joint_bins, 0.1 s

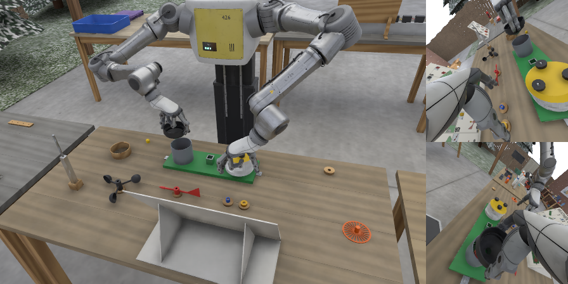R joints 44 51 -52 129 73 -64 -7, 494 -82 171, -1 -1 -100, 11 99 -1, 90, tips 10 -3 134, 26 106 137, 7 101 135, -11 47 60. L joints 87 62 -109 101 126 -24 -47, 626 221 132, 0 0 -100, -28 96 0, 104, tips 9 10 133, 26 -112 135, 7 -112 135, -11 -43 71. Torso joints 796. Base. Camera 1404 446 847, -75 -30 -59, -33 94 -7

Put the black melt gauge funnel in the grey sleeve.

126 125 125 125 125 130 123 186 128 128 128 128 128 128 128 128 128 128 128 128 128 128 128 128 128 128 128 255 128 128 128 128 128 128 128 128 128 128 128 128 128 128 128 128
